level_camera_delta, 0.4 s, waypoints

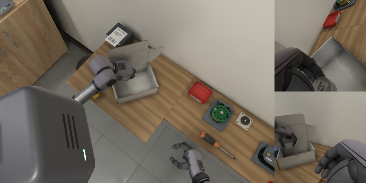R 163 920 86, -60 74 31, 31 -14 94, 30, tips 15 24 124, 22 69 125, 5 69 125, -11 40 66, -27 38 60. L -47 1017 469, -3 99 12, -96 0 -28, 41, tips 15 -17 124, 23 -73 126, 5 -73 125, -12 -43 56, -28 -40 51. Base. Camera 1132, 1 93 36, 100 -1 0

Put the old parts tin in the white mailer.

R500500500500500500499t500500500i500500500m500500500r500500499l500500499 L501502506500496500485t501482497i499509499m500509498r500500500l500500500 B500500500
